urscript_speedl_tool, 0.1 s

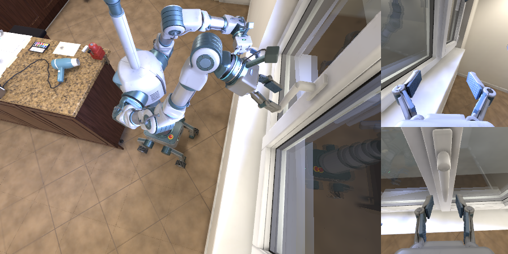R 203 417 260, 83 51 -22, -25 0 -97, 50. L 226 635 572, 14 9 -99, -98 -9 -15, 96. Base. Camera 1920, -4 92 40, 100 4 0

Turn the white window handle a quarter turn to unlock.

speedl(in_tool([-0.004, -0.009, 0.127, 0.01, 0.04, 0.03]), a=5) # right
rq_move(137) # right
speedl(in_tool([0.000, 0.000, 0.000, 0.00, 0.00, 0.00]), a=5) # left
rq_move(0) # left
set_base([0.000, 0.000, 0.00])
